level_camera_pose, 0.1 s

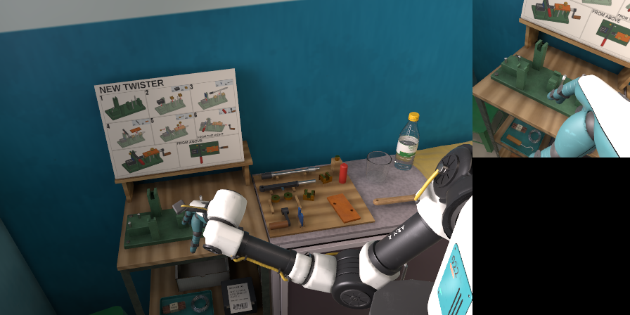R -174 770 727, -39 92 -5, -23 -5 97, 83, tips 15 -2 125, 24 95 127, 7 96 125, -10 40 66, -21 39 59. Base. Camera 911, -4 59 81, 100 7 0
R457692432461592495477495597083t500500500i500500500m500500500r500500500l500500500 B500500500

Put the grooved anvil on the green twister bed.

R468697438452588502496496600083i501505498l499500500
